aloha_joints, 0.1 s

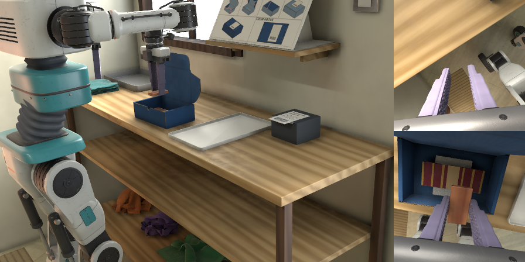R joints 91 20 -97 97 90 -84 78, 436 -42 925, -1 0 -100, -3 -100 0, 35. L joints 72 61 -68 128 89 -101 35, 347 246 966, -3 1 -100, -50 -87 1, 32. Torso joints 391. Base. Camera -541 -1432 1350, 60 73 -33, 75 -65 -6
[1.258, 1.064, -1.182, 2.231, 1.545, -1.769, 0.616, 0.25, 1.585, 0.347, -1.689, 1.685, 1.576, -1.458, 1.364, 0.27, 0.391, 0.000, 0.000, 0.000]

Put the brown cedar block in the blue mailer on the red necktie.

[1.258, 1.062, -1.182, 2.232, 1.545, -1.769, 0.619, 0.25, 1.583, 0.283, -1.684, 1.620, 1.578, -1.450, 1.369, 0.24, 0.392, 0.000, 0.000, 0.000]
